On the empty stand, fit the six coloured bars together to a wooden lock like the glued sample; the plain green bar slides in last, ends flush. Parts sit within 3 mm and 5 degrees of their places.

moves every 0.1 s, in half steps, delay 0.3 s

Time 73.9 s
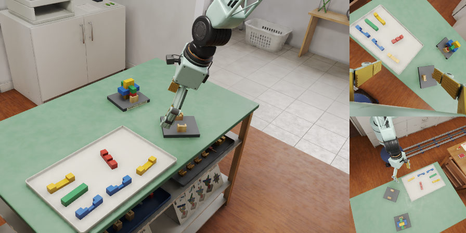C535 R508663494471594517506484598176e585492430

R435536497489472504500
R435534497491472505500
R436532495491472505500
R437528491490472506500
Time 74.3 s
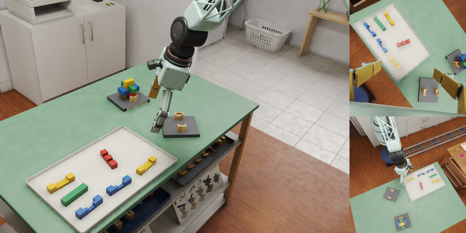C535 R494671494472596505485490598176e575503438

R443526490491474509500
R445524489491476509500
R449522491493478510500
R453520490493480510500
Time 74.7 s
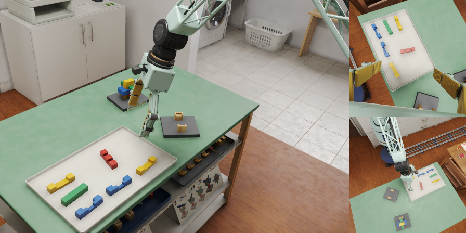C535 R481677493471596493465497594176e566514444

R460516491493482510500
R464514491493484510500
R470512492494486508500
R474508494496488509500
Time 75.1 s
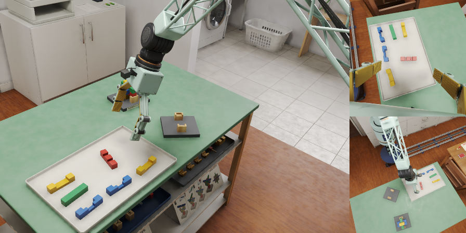C535 R470682491470594483450500587176e560523448

R480506495496492507500
R487506496497494505500
hold
R497500501
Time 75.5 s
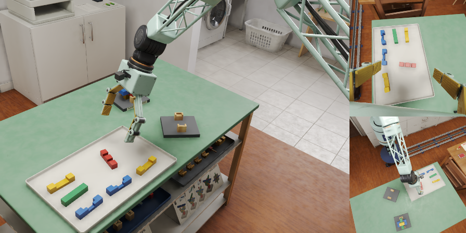C535 R464684489468592476441500581176e557529451

hold
R500500500
hold
R500502500499500502460
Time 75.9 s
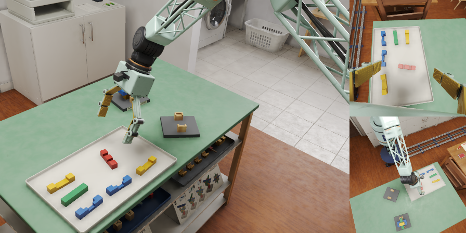C535 R463685489467591475440500580176e557530451

R496518498499500502460
R494536495500500500460
R490548493500500500460
R490550493500500500460
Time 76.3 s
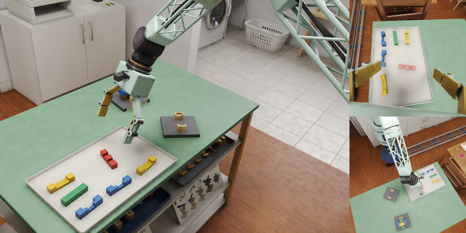C535 R462685489466591474440500580170e557530452

R490550493
R489552490
R490548493
R494544495
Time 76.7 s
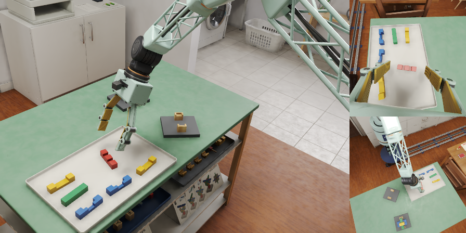C535 R461695487467591474439501580113e552537454

R497544496
R498542499
R500536500
R500528500
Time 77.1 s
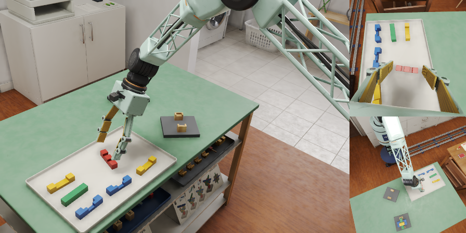C535 R459705486467591474439501580109e549544455

R501514498
R500506500
hold
hold
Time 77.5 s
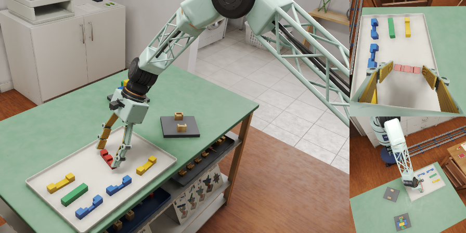C535 R459712486466591474439500580109e547548456

hold
hold
R500500500500500500477
hold
hold
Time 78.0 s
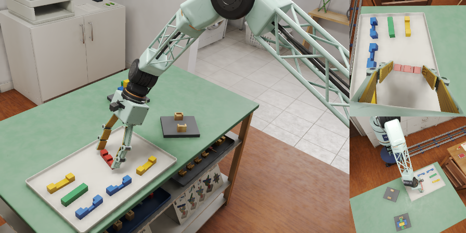C535 R459713486466591474440500580109e547548456

hold
hold
hold
R502488501
R506464505
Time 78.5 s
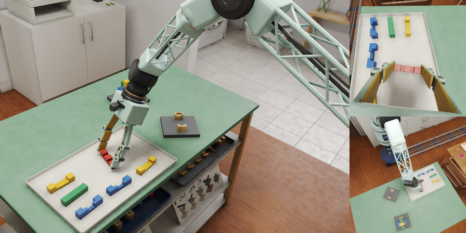C535 R459712486466591474440500580095e547548456

R520442519500504500500
R545436540500510500500
R566446557498514499500
R576458568497516501500
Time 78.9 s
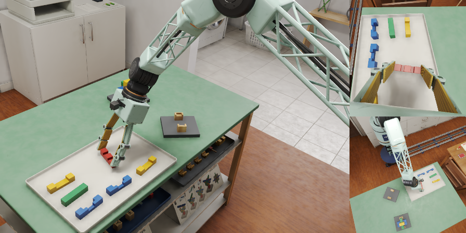C535 R460708487466590475440500580095e550543456

R579468570498516499500
R581476571499518497500
R583478572499518497500
R583482572499518497500
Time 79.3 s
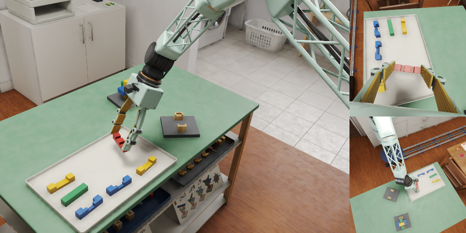C535 R473697499462590478449499586095e563533461

R583486572501518498500
R582488574501518498500
R582490574501518498500
R582496574501518498500
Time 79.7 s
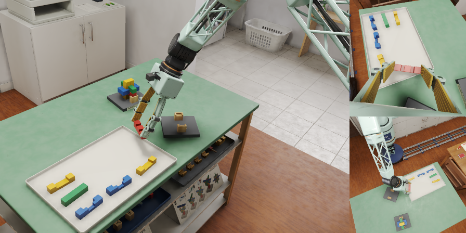C535 R491693514460590483461500592095e576528468

R583498572502518496500
R584500575502520496500
R579504570501518498500
R572510562501514498500
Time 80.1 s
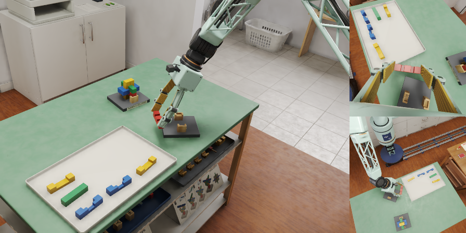C535 R509691530458590489474500597095e588526475

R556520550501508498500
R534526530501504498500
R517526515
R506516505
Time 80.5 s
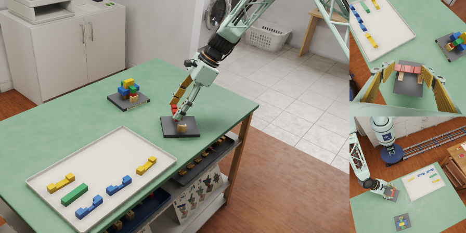C535 R525692544457590493485501599095e598528482

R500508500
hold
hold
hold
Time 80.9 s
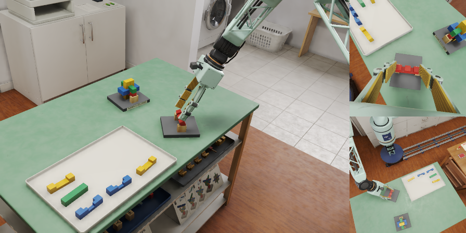C535 R528696547457590493486501599086e598531484

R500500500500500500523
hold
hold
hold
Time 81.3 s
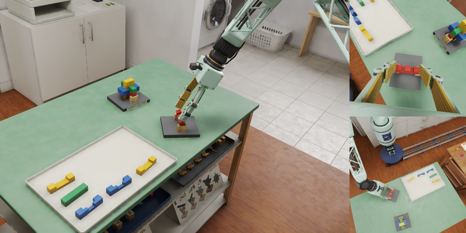C535 R528697547457590494486500599086e598531484

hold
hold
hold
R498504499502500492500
